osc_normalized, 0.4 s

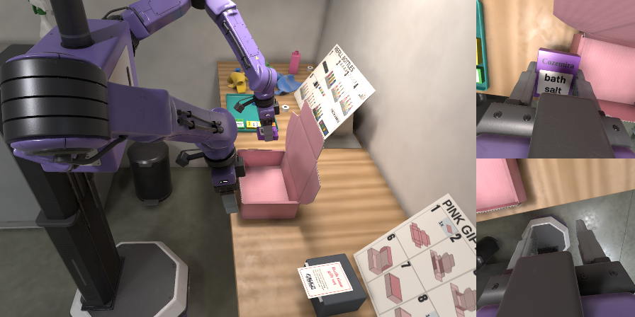R 397 -206 1055, 22 0 -98, 0 -100 0, 60. L 548 166 977, 20 1 -98, 2 -100 0, 54. Base. Camera 341 -711 1632, 10 74 -66, 100 -6 7

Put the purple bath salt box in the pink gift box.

[0.000, 0.000, 0.000, 0.000, 0.000, 0.000, -0.28, 0.028, -0.705, -0.009, 0.000, 0.000, 0.000, 0.05, 0.000, 0.000, 0.000]
